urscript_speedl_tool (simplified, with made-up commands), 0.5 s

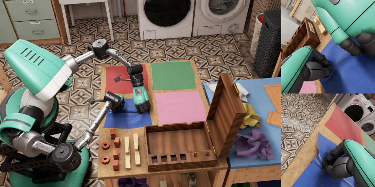R -185 1155 1064, 2 100 1, -4 -1 100, 0, tips 13 41 123, 21 49 125, 5 51 125, -12 47 122, -28 49 109. L -42 1154 1059, 18 98 0, -4 1 100, 0, tips 16 -45 125, 20 -57 127, 4 -49 126, -12 -47 122, -28 -49 110. Base. Camera 1171, -3 70 72, 100 4 0

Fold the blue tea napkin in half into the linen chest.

right: speedl(in_tool([0.000, -0.001, -0.014, 0.00, 0.00, 0.00]), a=5)
right: rq_move(255)
right: set_thumb([0.000, 0.000, 0.000])
right: set_index([0.000, -0.002, -0.001])
right: set_middle([0.000, 0.000, 0.000])
right: set_ring([0.000, 0.000, 0.000])
right: set_little([0.000, 0.000, 0.000])
left: speedl(in_tool([-0.001, 0.000, -0.013, 0.00, 0.00, 0.00]), a=5)
left: rq_move(255)
left: set_thumb([0.000, 0.000, 0.000])
left: set_index([0.000, 0.000, 0.000])
left: set_middle([0.000, 0.000, 0.000])
left: set_ring([0.000, 0.000, 0.000])
left: set_little([0.000, 0.000, 0.000])
set_base([0.000, 0.000, 0.000])
